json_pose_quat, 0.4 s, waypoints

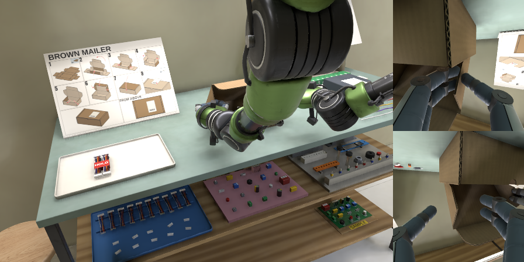R 484 -50 105, 92 34 -18, -36 92 -12, 70, tips 0 -44 145, 12 42 147, -12 43 147. L 531 151 96, 90 -40 -15, 42 90 12, 0, tips 0 12 145, 12 -6 146, -12 -4 145. Base. Camera -229 453 443, 84 -27 -47, -34 -94 -8
{"right": {"position": [0.484, -0.050, 0.105], "rotation": [0.635, -0.181, 0.747, 0.073], "gripper": 0.070, "thumb": [0.000, -0.044, 0.145], "index": [0.012, 0.042, 0.147], "middle": [-0.012, 0.043, 0.147]}, "left": {"position": [0.531, 0.151, 0.096], "rotation": [0.646, 0.202, 0.730, -0.097], "gripper": 0.000, "thumb": [0.000, 0.012, 0.145], "index": [0.012, -0.006, 0.146], "middle": [-0.012, -0.004, 0.145]}, "base": [0.000, 0.000, 0.000]}

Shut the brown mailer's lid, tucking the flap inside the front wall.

{"right": {"position": [0.477, -0.088, 0.170], "rotation": [0.447, -0.255, 0.842, 0.160], "index": [0.012, 0.043, 0.147]}, "left": {"position": [0.530, 0.151, 0.095], "rotation": [0.643, 0.203, 0.732, -0.095], "thumb": [0.000, 0.005, 0.142], "index": [0.012, 0.006, 0.140], "middle": [-0.012, -0.002, 0.144]}}
